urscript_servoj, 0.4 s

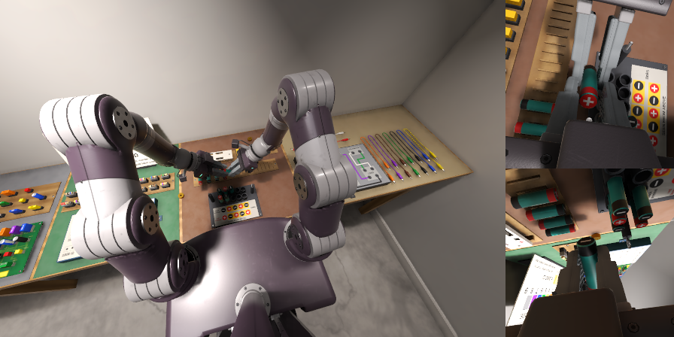R joints -4 26 19 117 76 46 25, 381 -7 131, -1 70 -71, -100 -1 0, 17. L joints -1 23 16 120 73 48 -152, 380 24 150, 1 -71 -71, -100 -1 0, 25. Torso joints 731. Base. Camera 10 -15 742, 51 -11 -85, -22 -98 0
servoj([-0.0760, 0.4501, 0.3272, 2.0488, 1.3260, 0.8107, 0.4417]) # right
rq_move(208) # right
servoj([-0.0206, 0.4101, 0.2819, 2.0981, 1.2680, 0.8365, -2.6551]) # left
rq_move(187) # left
set_torso([0.731])
set_base([0.000, 0.000, 0.0000])

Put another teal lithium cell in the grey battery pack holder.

servoj([-0.0757, 0.4503, 0.3269, 2.0486, 1.3250, 0.8111, 0.4417]) # right
rq_move(219) # right
servoj([-0.0235, 0.4100, 0.2809, 2.0965, 1.2687, 0.8356, -2.6514]) # left
rq_move(216) # left
set_base([0.000, 0.000, -0.0002])
